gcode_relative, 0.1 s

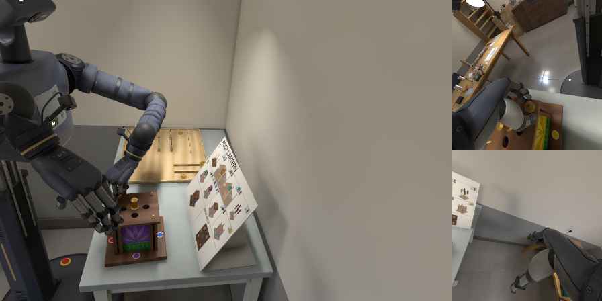R 400 -421 417, 0 0 -100, 97 -26 0, 96, tips 15 -12 123, 21 106 124, 4 106 125, -13 107 122, -28 104 102. L 322 -72 170, 0 0 -100, 61 79 0, 31, tips 14 -24 124, 24 -70 125, 6 -69 125, -10 -40 66, -21 -39 59. Base. Camera 615 -836 817, 5 87 -50, 99 1 11

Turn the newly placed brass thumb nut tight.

T2 G91 G1 X0.0 Y0.0 Z0.0 A0.0 B0.0 C0.0 S25.2
T2 M100 (thumb) 0.7 -4.6 -0.2
T2 M100 (index) -0.3 5.3 0.0
T2 M100 (middle) 0.0 5.1 0.4
